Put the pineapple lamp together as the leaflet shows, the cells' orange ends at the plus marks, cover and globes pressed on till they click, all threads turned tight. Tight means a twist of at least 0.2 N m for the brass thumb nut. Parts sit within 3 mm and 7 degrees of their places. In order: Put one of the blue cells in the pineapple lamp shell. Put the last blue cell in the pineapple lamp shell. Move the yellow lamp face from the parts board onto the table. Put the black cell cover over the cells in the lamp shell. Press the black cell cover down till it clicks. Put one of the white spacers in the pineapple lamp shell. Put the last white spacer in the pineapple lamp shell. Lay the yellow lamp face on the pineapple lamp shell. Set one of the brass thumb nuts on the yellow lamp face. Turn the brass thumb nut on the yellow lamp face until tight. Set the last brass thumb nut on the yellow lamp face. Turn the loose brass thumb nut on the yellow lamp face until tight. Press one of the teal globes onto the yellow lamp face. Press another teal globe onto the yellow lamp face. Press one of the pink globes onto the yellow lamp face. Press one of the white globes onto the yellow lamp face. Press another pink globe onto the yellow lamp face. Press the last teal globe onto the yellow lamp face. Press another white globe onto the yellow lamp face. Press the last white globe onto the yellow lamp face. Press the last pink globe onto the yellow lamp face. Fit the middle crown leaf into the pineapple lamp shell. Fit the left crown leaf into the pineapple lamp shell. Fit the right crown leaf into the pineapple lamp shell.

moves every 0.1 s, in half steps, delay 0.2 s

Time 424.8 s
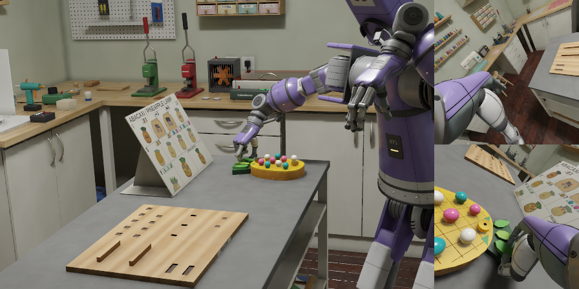C515 R519670823499600499423499436010t518529607i518563608m507545563r490543556e589592802 L576578582500600499580500559096t515512623i521394624m504394625r487393622e643581570

Rt500499499m500500503r500499502
Ri499502500
Ri499502500
Rr500500501
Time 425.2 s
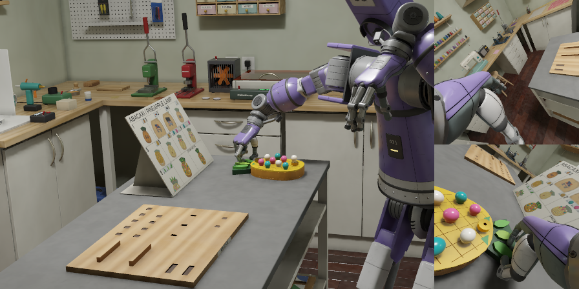C515 R519670823499600499423499436014t518526607i518566608m507545563r490543556e589592802 L576578582500600499580500560096t515512623i521394624m504394625r487393622e643581570

hold
hold
R500480500501500498500
R500456500
R500426500m500499503r500499502
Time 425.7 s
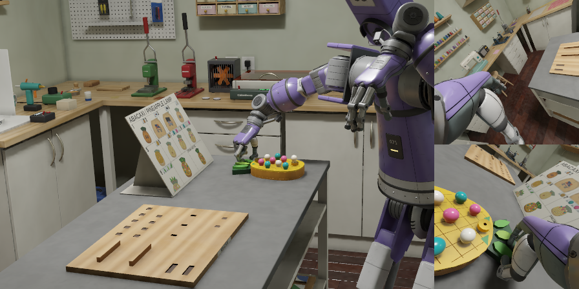C515 R519670823499600499423499436015t518526606i517568608m507545566r490542559e589592802 L576578582500600499580500560096t515512623i521394624m504394625r487393622e643581570

R502408501m500499505r500499505
R500396500i500499500m500500505r500499505
R501398498m500500505r500499504
R501416498e513450500
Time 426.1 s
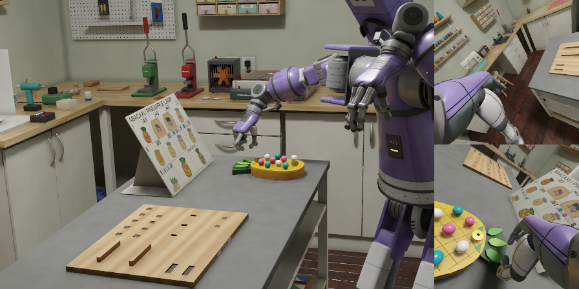C515 R519657823500600500423500436015t518526606i517568608m507544569r490541561e592583803 L576578582500600499580500560096t515512623i521394624m504394625r487393622e643581570

R500436500r500500502
R500466500
hold
hold
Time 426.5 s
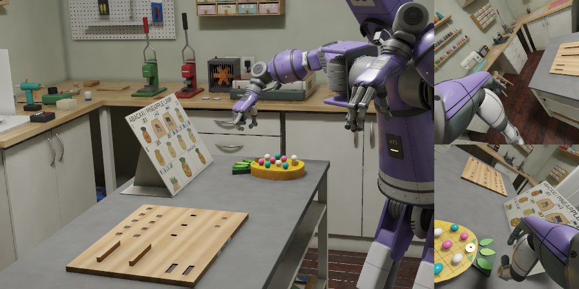C515 R520641823500600500423500436014t518526606i517567608m507544573r490540565e595573803 L576578582500600499580500560096t515512623i521394624m504394625r487393622e643581570

Rm500500501
hold
hold
hold
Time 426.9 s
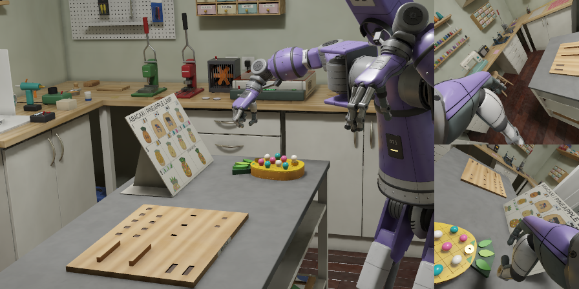C515 R520638823500600500423500436014t518526606i517567608m507544574r490541566e595573803 L576578582500600499580500559096t515512623i521394624m504394625r487393622e643581570

hold
hold
hold
hold
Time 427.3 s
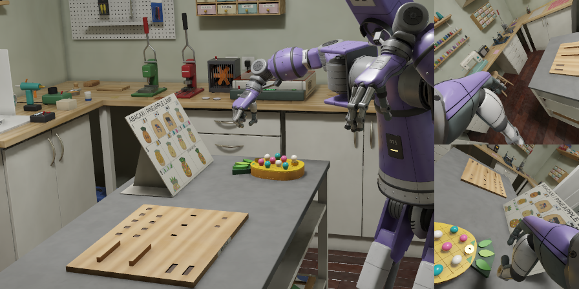C515 R520638823500600500423500436014t518526606i517567608m507544574r490541566e595573803 L576578582500600499580500560096t515512623i521394624m504394625r487393622e643581570

done
